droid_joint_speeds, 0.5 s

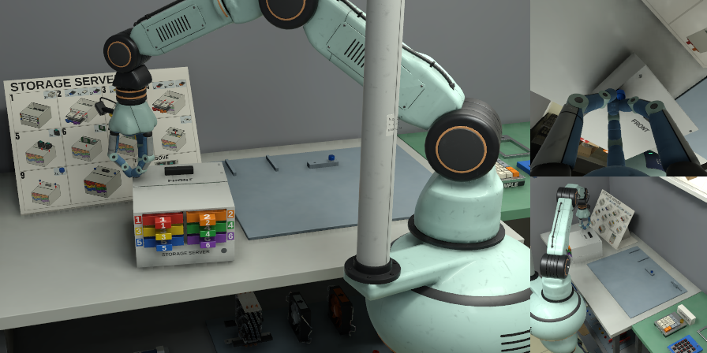R joints -44 47 68 -3 62 136, 448 441 145, -1 0 -100, -1 -100 0, 6, tips 0 -12 146, -5 10 139, -8 -5 142. Torso joints 317. Base. Camera -859 803 763, 81 -41 -43, -44 -90 2

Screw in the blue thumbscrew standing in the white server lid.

[0.00, 0.00, 0.00, 0.00, 0.01, -0.29, 0.91, 0.000, -0.037, 0.013, 0.008, 0.031, 0.005, -0.040, 0.002, 0.014, 0.000, 0.000, 0.000, 0.000]
